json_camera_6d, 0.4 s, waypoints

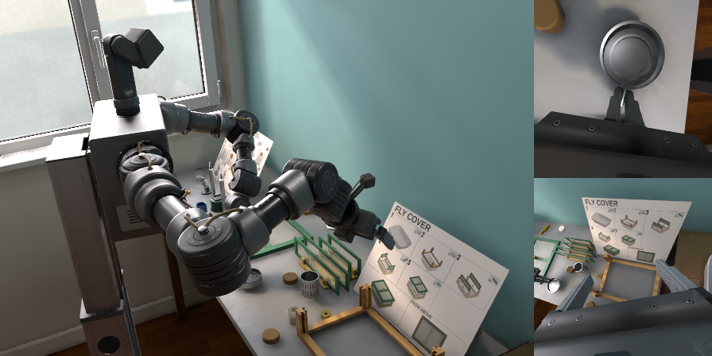R 222 130 1180, 48 44 76, 76 22 -61, 110. L -72 295 1754, 12 98 16, -98 14 -14, 8. Base. Camera 1002, -7 -91 -41
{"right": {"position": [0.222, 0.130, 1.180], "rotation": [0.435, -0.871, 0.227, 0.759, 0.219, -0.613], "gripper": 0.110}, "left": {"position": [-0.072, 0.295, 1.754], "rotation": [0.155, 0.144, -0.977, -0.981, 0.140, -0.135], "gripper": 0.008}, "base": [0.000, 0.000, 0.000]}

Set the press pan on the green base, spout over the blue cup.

{"right": {"position": [0.222, 0.130, 1.180], "rotation": [0.435, -0.871, 0.227, 0.759, 0.219, -0.613], "gripper": 0.110}, "left": {"position": [-0.076, 0.269, 1.747], "rotation": [0.163, 0.143, -0.976, -0.979, 0.143, -0.143], "gripper": 0.000}, "base": [0.000, 0.000, 0.000]}
